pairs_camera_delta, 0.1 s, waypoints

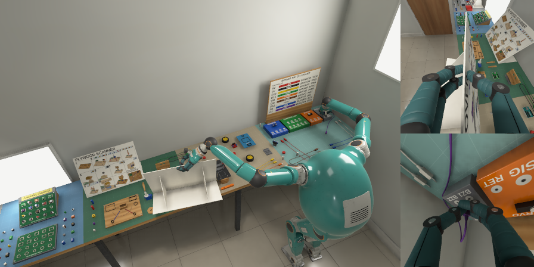R 1070 -172 2212, 36 33 87, -93 4 37, 0, tips 0 -9 144, 12 -7 140, -12 10 146. L -114 190 1455, -73 58 37, -15 -65 74, 0, tips 0 6 144, 12 -11 145, -12 -5 146. Base. Camera 2305, -8 -75 -66

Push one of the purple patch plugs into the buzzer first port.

R: position x=+1 y=+3 z=+2 rotation rx=+0.0 ry=+0.1 rz=+0.0 thumb thumb_x=+0 thumb_y=+25 thumb_z=-15 index index_x=+0 index_y=-8 index_z=-6 middle middle_x=+0 middle_y=-33 middle_z=-21 | L: position x=+1 y=-1 z=-1 rotation rx=-0.6 ry=+0.1 rz=+0.1 grip=+1 thumb thumb_x=+0 thumb_y=-26 thumb_z=-17 index index_x=+0 index_y=+18 index_z=-9 middle middle_x=+0 middle_y=+30 middle_z=-20 | base forward=+0 left=+0 turn_left=+0.0
